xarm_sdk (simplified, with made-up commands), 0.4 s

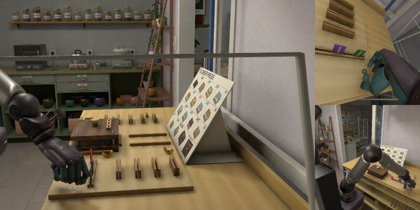R 472 -357 26, 2 -1 -100, 89 -46 2, 12, tips 18 28 106, 18 66 108, 7 43 74, -10 41 66, -22 39 59. Base. Camera 615 -1172 427, 10 97 -23, 99 -11 -1
arm.set_servo_cartesian([472.3, -357.0, 25.7, 178.8, -0.2, 62.4])
arm.set_gripper_position(103)
arm.move_thumb(17.7, 28.0, 106.4)
arm.move_index(17.6, 65.8, 107.9)
arm.move_middle(6.6, 43.5, 73.7)
arm.move_ring(-10.2, 40.7, 65.7)
arm.move_little(-21.7, 39.4, 59.4)
base.move(0.0, 0.0, 0.0)

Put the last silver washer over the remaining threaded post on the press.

arm.set_servo_cartesian([472.6, -356.8, 22.2, 178.8, -0.1, 62.5])
arm.set_gripper_position(106)
arm.move_index(17.9, 65.0, 107.9)
arm.move_middle(6.6, 43.6, 73.6)
arm.move_ring(-10.2, 40.7, 65.3)
arm.move_little(-21.4, 39.5, 59.4)
